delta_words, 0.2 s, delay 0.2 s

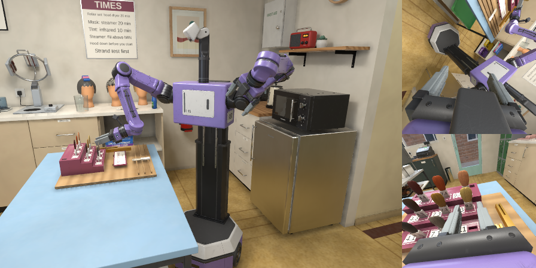R -544 412 1295, -92 31 -24, -26 -2 96, 37. L 147 160 1017, -36 72 59, -57 -68 47, 94. Base. Camera 516, 0 27 96, 100 -1 0

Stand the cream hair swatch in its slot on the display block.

R right 73 up 21 near 2 tipaway 9 cw 4 tipright 33 L left 1 up 1 away 1 tipaway 0 B500500500
